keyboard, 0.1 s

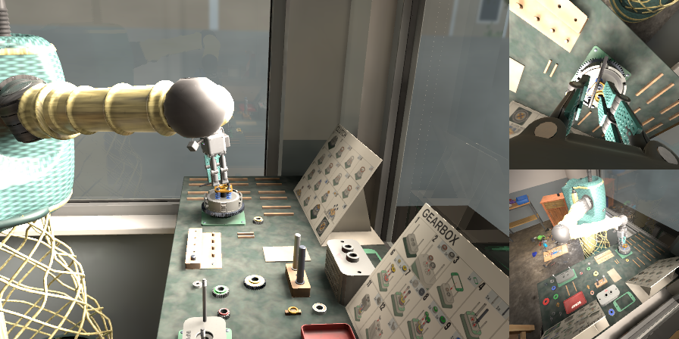R -102 491 1307, 12 99 5, -41 0 91, 26. Base. Camera 640, 1 33 94, 100 -3 0

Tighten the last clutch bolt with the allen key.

> f1
